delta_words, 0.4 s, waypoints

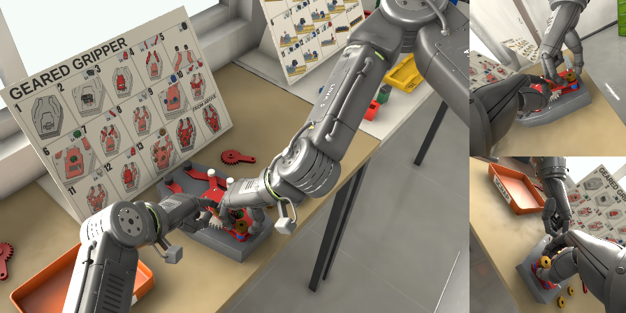R 21 623 430, 2 100 -1, -93 2 37, 25, tips 13 20 104, 20 58 106, 6 59 105, -8 34 53, -18 33 49. L -54 635 427, 32 94 9, -40 22 -89, 0, tips 27 -65 79, 24 -92 102, 4 -33 53, -8 -32 49, -19 -32 46. Base. Camera 701, 1 72 69, 100 -1 0

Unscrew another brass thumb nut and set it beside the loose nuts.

R left 1 near 1 tipaway 1 cw 57 close 1t500500500i500500500m500500500r500500501l501500502 L down 4 near 1 tipnear 1t501499500i497506502m500500500r500500500l500500501 B500500500
